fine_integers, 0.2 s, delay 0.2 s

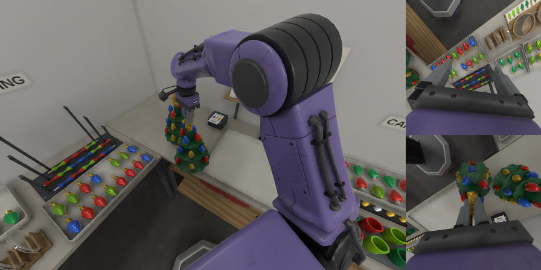R 549 -194 340, 0 3 -100, 98 21 0, 12. L 474 401 425, 0 0 -100, 21 98 -1, 94. Base. Head -28 46. Camera 120 -37 711, 61 -33 -72, -47 -88 0
54900,-19431,33998,-19624,-24264,-313,1157,47379,40134,42471,-3279,-31233,78,9400,0,0,0,-4870,8026

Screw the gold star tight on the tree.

54926,-19547,33954,-12984,-28325,-183,8885,47510,40068,42430,-3277,-31222,75,9400,2,1,-3,-4866,8001
